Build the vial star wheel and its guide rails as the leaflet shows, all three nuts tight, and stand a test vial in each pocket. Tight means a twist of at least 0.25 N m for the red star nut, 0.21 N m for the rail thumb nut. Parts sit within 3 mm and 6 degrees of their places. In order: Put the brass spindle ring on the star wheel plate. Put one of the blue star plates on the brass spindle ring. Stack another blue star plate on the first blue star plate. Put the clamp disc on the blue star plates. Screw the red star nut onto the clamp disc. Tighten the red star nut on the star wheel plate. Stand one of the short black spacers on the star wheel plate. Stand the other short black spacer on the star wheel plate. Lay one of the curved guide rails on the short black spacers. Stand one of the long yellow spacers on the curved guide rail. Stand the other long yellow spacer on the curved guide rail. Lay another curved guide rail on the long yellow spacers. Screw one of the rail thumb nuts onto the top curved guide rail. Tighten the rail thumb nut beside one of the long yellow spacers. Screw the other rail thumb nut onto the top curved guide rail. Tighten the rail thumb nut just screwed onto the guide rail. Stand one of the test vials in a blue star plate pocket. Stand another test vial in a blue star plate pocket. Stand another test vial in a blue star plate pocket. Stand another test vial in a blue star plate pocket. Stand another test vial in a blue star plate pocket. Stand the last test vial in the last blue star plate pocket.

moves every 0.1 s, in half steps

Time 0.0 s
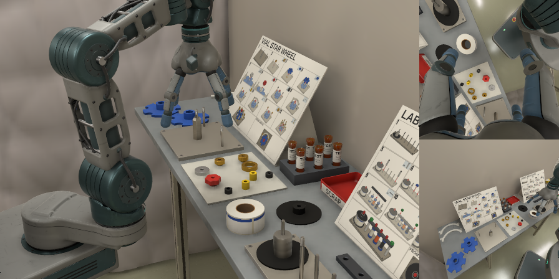C523 R493604545500600500434500575161t500407658i593500658m500593658r407500658e444558496

hold
R500494500
R500480500e500482500
R500464500e500464500
R500452500e500454500
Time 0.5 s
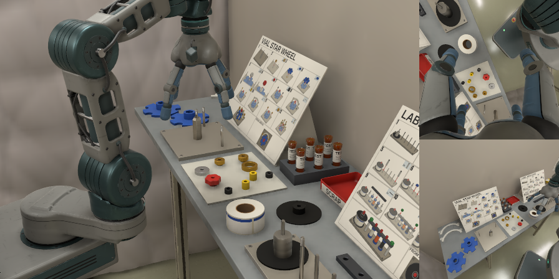C523 R493599545500600500434500575161t500407658i593500658m500593658r407500658e444555496

R500450500e500456502
R500456500e500456502
R500470500e500458498
R500486500
hold
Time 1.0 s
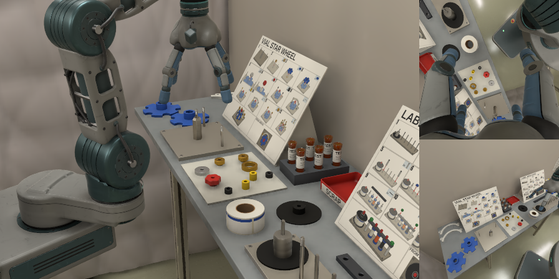C523 R493591545500600500434500575161t500407658i593500658m500593658r407500658e444545496

hold
hold
hold
B500500501
B500500506
B500500516
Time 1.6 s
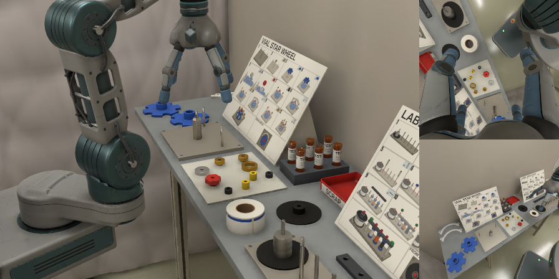C523 R492590546500600500433500574161t500407658i593500658m500593658r407500658e444545496

B500500529
R498500502 B500500540
B500500549
B500500557
B500500564
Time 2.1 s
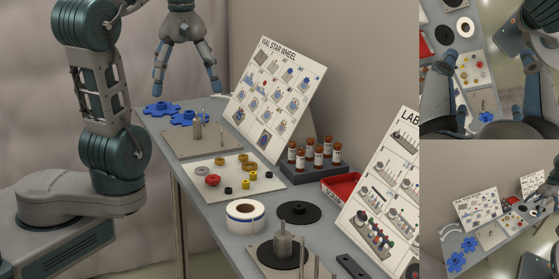C523 R484591562500600500421500562161t500407658i593500658m500593658r407500658e445545503

R500500502 B500500570
B500500575
B500500578
B500500579
B500500579
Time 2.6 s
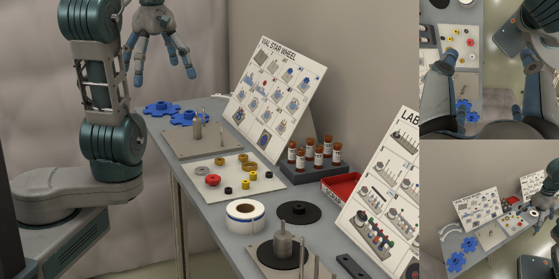C523 R465591583500600500407500537161t500407658i593500658m500593658r407500658e445545516

B500500577
B500500574
B500500569
B500500562
B500500554
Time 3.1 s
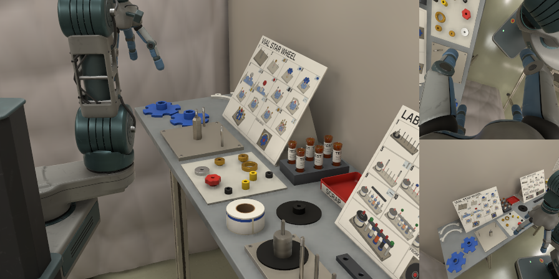C523 R442591598500600500401500511161t500407658i593500658m500593658r407500658e441545527

B500500545
B500500535
B500500524
R502500498 B500500513
B503500504
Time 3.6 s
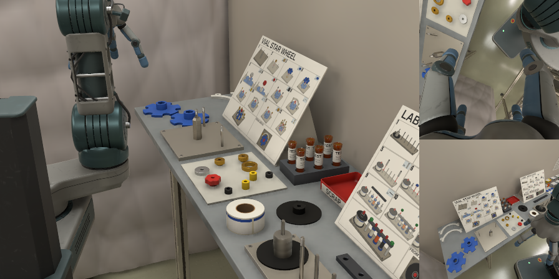C523 R433591601500600500400500501161t500407658i593500658m500593658r407500658e438545532

B512500500
B525500499
R501502506 B538500499
B549500499
B556500499
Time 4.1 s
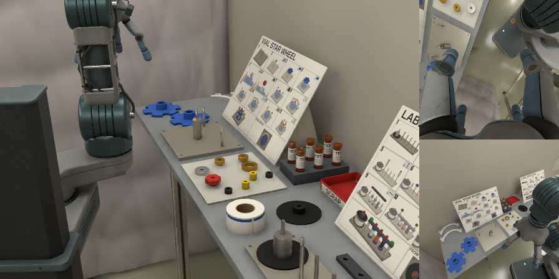C523 R434590620500600500400500502161t500407658i593500658m500593658r407500658e438545547

B560500499
B560500499
B556500499
B548500500
R500498498 B537500500
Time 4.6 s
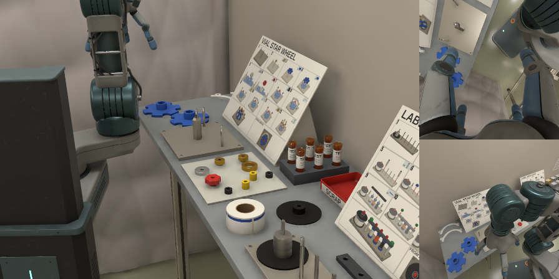C523 R435591649500600500400500502161t500407658i593500658m500593658r407500658e439545578

B524500500
B510500499
B504500494
B505500483
B509500470
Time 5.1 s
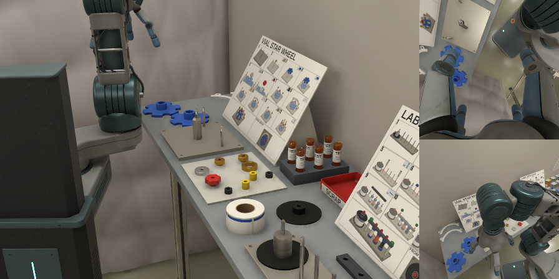C523 R438590654500600500400500505161t500407658i593500658m500593658r407500658e439545584

R502502502 B513499458
B517499448
R502500500 B521499440
B523498434
B525498427
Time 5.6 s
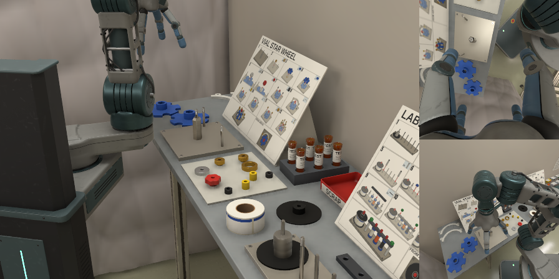C523 R457591654500600500403500524161t500407658i593500658m500593658r407500658e445545586

B526498425
B527498424
R500500500 B526498424
B525498427
B524498432
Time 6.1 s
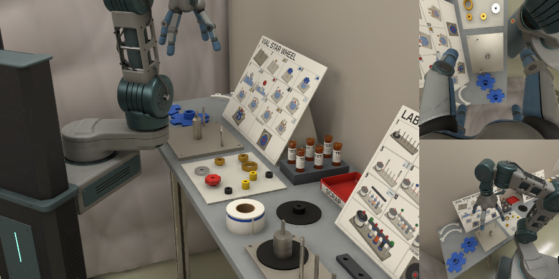C523 R486590647500600500415500553161t500407658i593500658m500593658r407500658e453545586

B522498438
B519499446
B515499456
B512499466
B508499477
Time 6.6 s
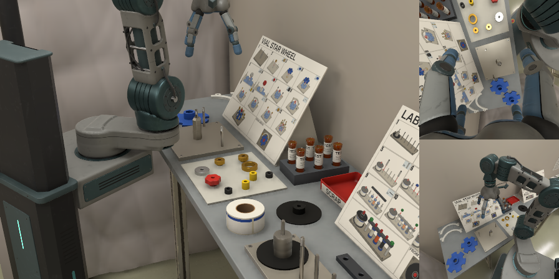C523 R501591640500600500426500567161t500407658i593500658m500593658r407500658e458545585

R498500502 B504500490
hold
hold
hold
R502502496t500503500i497500500m500497500r503500500
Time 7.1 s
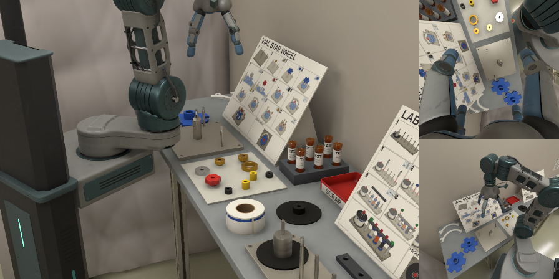C523 R502591640500600500426500567161t500407658i593500658m500593658r407500658e459545585

R505510489500506500500t500512500i488500500m500488500r512500500
R515538468500528500500
R527568445500554500500t500511500i489500500m500489500r511500500
R532584431500564500500t500511499i490500499m500490499r510500499
R532588431500564500500t500511500i489500500m500489500r511500500
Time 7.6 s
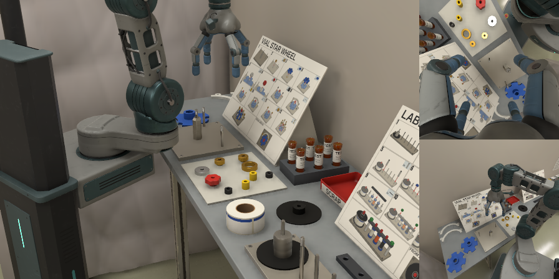C523 R507605628500600500456500590134t500425658i577500658m500577658r423500658e455545580

R532588431500564500500t500511500i489500500m500489500r511500500
R532586431500562498500t500512500i489500500m500489500r511500500
R533586429500560498500t500512500i489500500m500489500r511500500
R533586429500558498500t500511500i489500500m500489500r511500500
R533584429500556498500t500512500i489500500m500489500r511500500
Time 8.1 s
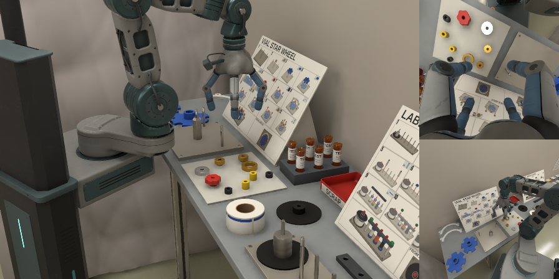C523 R516628610499600500510500600100t500442658i561500658m500561658r439500658e453545579

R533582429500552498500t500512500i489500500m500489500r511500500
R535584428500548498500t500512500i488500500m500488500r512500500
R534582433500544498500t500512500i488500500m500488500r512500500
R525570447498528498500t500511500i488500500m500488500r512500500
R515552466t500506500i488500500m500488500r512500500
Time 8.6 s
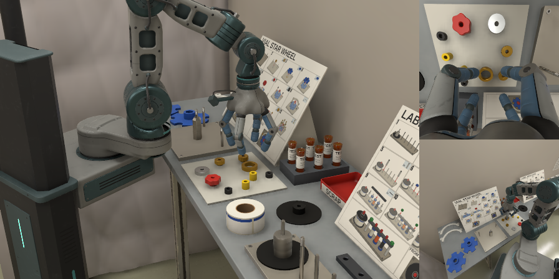C523 R523649593499600500544500590065t500460658i544500658m500544658r455500658e463544581

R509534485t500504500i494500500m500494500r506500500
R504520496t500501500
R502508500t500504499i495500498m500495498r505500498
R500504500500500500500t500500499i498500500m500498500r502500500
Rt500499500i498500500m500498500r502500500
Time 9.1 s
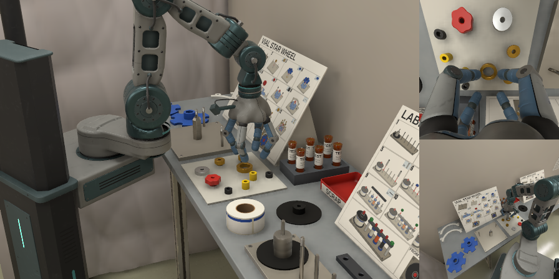C523 R524653592500600500544500590055t500464657i537500657m500537657r462500657e467545581

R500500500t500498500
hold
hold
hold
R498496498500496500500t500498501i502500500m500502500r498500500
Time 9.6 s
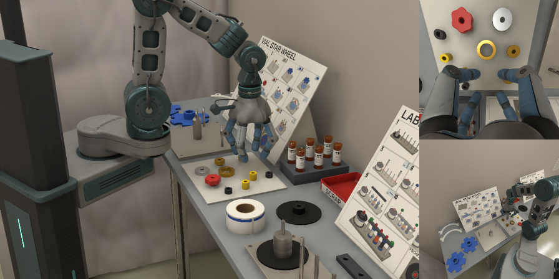C523 R524652592500600500543500590057t500462657i537500658m500538658r462500658e467545581

R491492495500488500500
R473490487500458500500t500499500
R456490478500432500500
R456496478500436500500e455498468
R468502483500458500500
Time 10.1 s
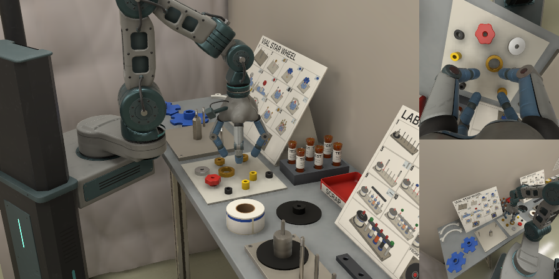C523 R516651588500600500503500600060t500461657i539500658m500539658r461500658e459544576

R485508491500480500500
R496510498
hold
R500504500e505500491
hold
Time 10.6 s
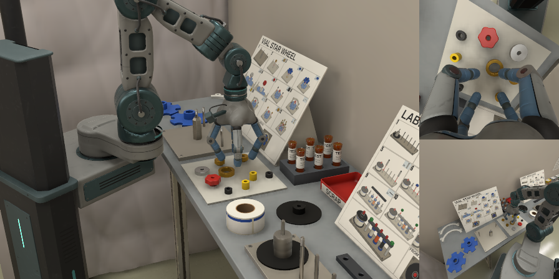C523 R515652588500600500498500600060t500461657i539500658m500539658r461500658e458544575

hold
hold
hold
hold
R498496498500496500500t500502500i496500499m500496499r504500499
R494492499500488500500t500508498i486500496m500486496r514500496
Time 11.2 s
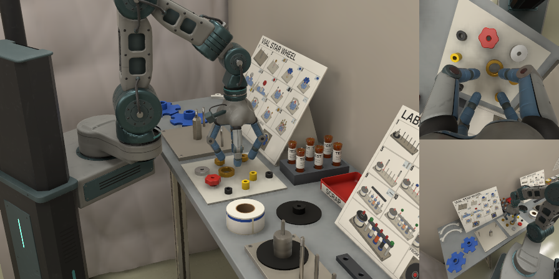C523 R515652587500600500496500600057t500462657i538500657m500538657r462500657e458544574

R487490495500466500500t500502500i495500499m500495499r505500499
R481492492500444500500t500509498i486500496m500486496r514500496
R477496490500432500500t500499501i505500502m500505502r496500502
R475498490500432502500i505500502m500505502r495500502
R481502492500448502500e486500483
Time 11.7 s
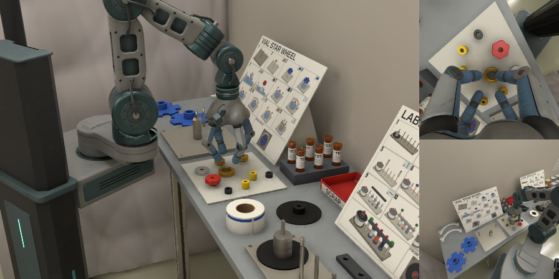C523 R509651585500600500448500585049t500466657i533500657m500533657r467500657e452544571

R487504495500468500500t500498501e493500485
R492508497500486500500e499500490
R498508500
R500508500
hold
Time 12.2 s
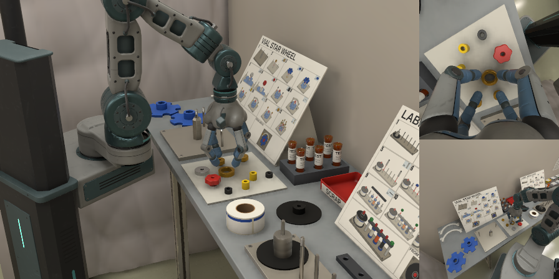C523 R508652585500600500440500580052t500464658i535500657m500535657r465500657e452544569

hold
R500500500
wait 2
R500502500
R500506500
R500510500
R500510502
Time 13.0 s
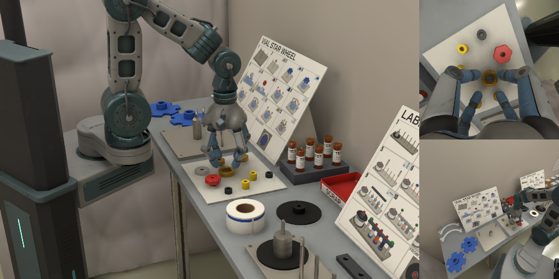C523 R508654585500600500440500580052t500464658i535500657m500535657r465500657e453545569

R500512502
R500512500
R500512500
R500510500
R500512500
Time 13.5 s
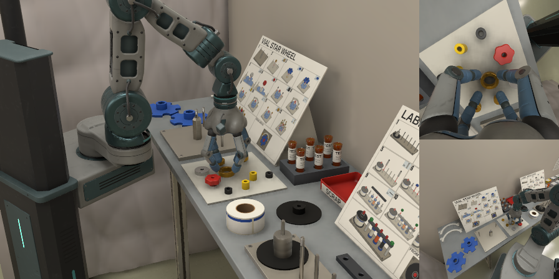C523 R508657585500600500440500580052t500464658i535500657m500535657r465500657e455545570

R500512500
R500512500
R500510500
R500512500e506506495
R500512500
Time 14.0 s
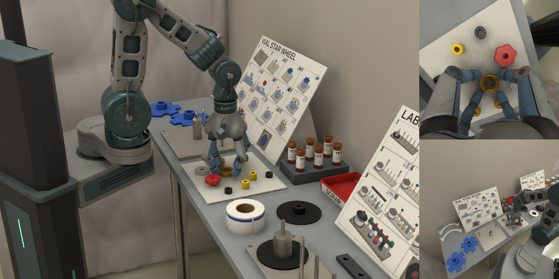C523 R508660585500600500440500580052t500464658i535500657m500535657r465500657e457545570

R498512500
R500510500
R500510500
R500500500
hold
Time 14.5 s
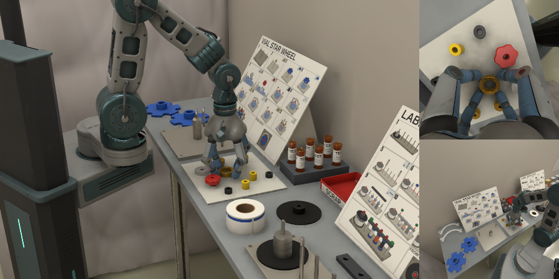C523 R508661585500600500440500580052t500465658i535500657m500535657r465500657e458546570

hold
hold
hold
hold
Rt500511500i489500500m500489500r511500500
Rt500503499i496500499m500496499r504500499
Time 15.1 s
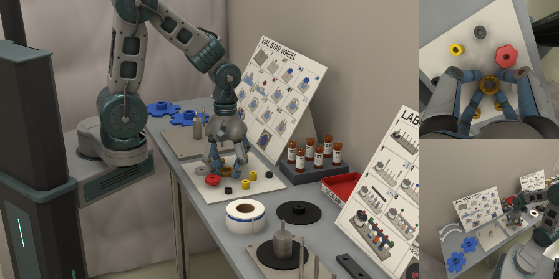C523 R508661585500600500440500580045t500468658i531500658m500532658r469500658e458546570

Rt500508497i490500497m500490497r510500497
Rt500508496i487500494m500487494r512500494
Rt500509497i486500495m500486495r513500495
Ri487500495
hold
Rm500488495
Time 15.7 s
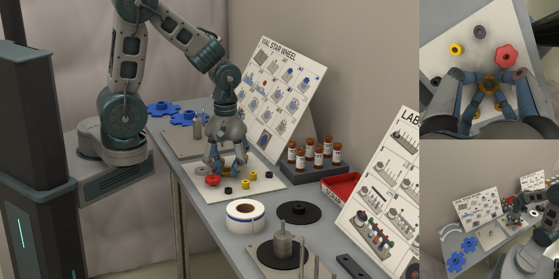C523 R508661585500600500440500580038t500472656i528500656m500529657r472500656e458546570

R500492502
R500476502r512500495
R495462513500504500500
R487452533500512500500
R478448560500524500500
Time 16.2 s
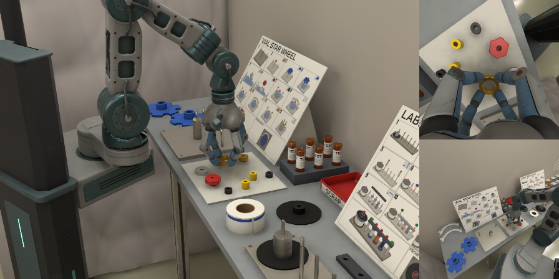C523 R506653589500600500445500583038t500472656i528500656m500528656r472500656e453545569

R470450583500538500500
R463452598500550500500
R462452604500556502500
R462450606502560502500
R464450604502564502500
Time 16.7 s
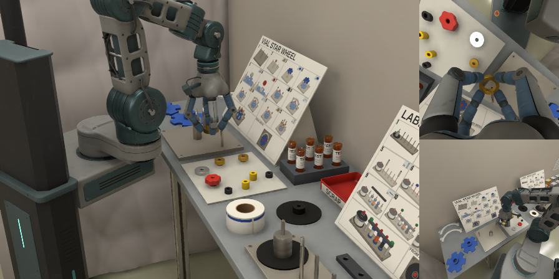C523 R497640615501600500489500599038t500472656i528500656m500528656r472500656e449545569

R462452606502566502500
R462460608500568502500
R464472604500562502500
R469490593500548502500
R476512569502530502500
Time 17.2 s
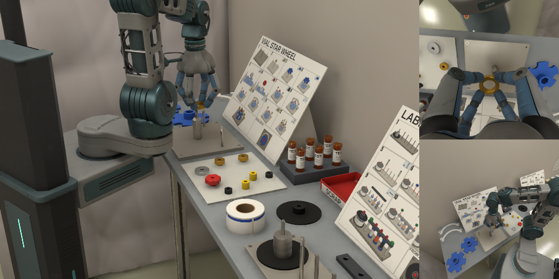C523 R488633640500600499540501592038t500472656i528500656m500528656r472500656e458545577

R487534535502514502500
R497544508
R502538500
R502524500
R500512500
